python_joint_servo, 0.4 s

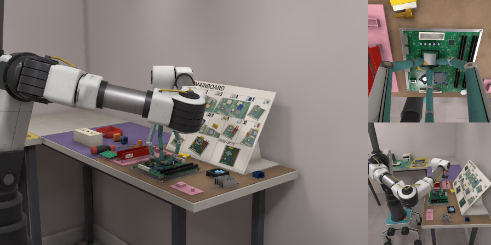R joints 77 47 -69 104 -101 99 -4, 510 -165 28, 0 0 -100, -54 -84 -1, 27, tips 0 -22 199, 19 13 199, -13 7 197. Torso joints 267. Base. Camera -541 -1380 510, 67 71 -21, 73 -69 0
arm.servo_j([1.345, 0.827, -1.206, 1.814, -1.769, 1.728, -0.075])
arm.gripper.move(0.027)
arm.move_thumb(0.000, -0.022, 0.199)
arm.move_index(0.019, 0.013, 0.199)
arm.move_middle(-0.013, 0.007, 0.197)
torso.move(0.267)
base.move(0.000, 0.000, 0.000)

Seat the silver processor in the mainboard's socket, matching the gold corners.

arm.servo_j([1.345, 0.827, -1.206, 1.813, -1.767, 1.730, -0.075])
arm.gripper.move(0.032)
arm.move_thumb(0.000, -0.025, 0.199)
arm.move_index(0.021, 0.012, 0.199)
arm.move_middle(-0.021, 0.012, 0.199)
